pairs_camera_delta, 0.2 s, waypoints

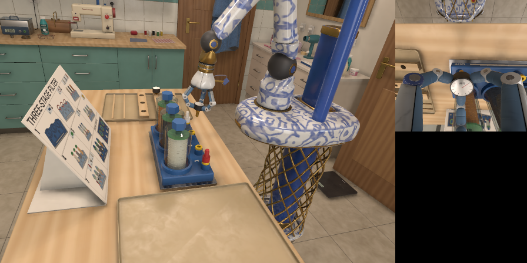R 3 -91 1036, -17 87 47, -24 42 -87, 34, tips 0 -24 132, 23 13 132, -22 12 131. Base. Camera 552, 9 -87 -49

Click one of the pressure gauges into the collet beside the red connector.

position x=+18 y=+31 z=-52 rotation rx=-0.3 ry=-1.1 rz=+0.9 grip=-15 thumb thumb_x=+0 thumb_y=+12 thumb_z=-7 index index_x=-16 index_y=-9 index_z=-10 middle middle_x=+15 middle_y=-9 middle_z=-10 | base forward=+0 left=+0 turn_left=+0.0
